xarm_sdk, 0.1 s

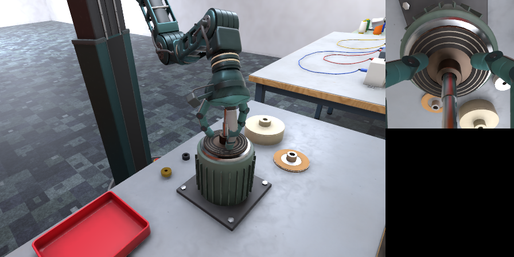R 471 -375 904, 0 1 -100, -44 90 1, 57, tips 0 -37 152, 32 18 152, -32 18 152. Base. Camera 568 -851 1224, -30 80 -53, 94 32 -5
arm.set_servo_cartesian([471.0, -375.1, 904.2, 179.7, 0.1, -153.6])
arm.set_gripper_position(327)
arm.move_thumb(0.0, -36.9, 152.3)
arm.move_index(31.6, 18.2, 152.4)
arm.move_middle(-31.9, 18.4, 152.3)
base.move(0.0, 0.0, 0.0)

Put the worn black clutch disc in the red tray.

arm.set_servo_cartesian([471.2, -375.4, 904.4, 179.7, 0.1, -153.6])
arm.set_gripper_position(325)
arm.move_thumb(0.0, -36.3, 152.3)
arm.move_index(30.6, 17.7, 152.3)
arm.move_middle(-31.1, 17.8, 152.2)
base.move(0.1, 0.0, 0.0)
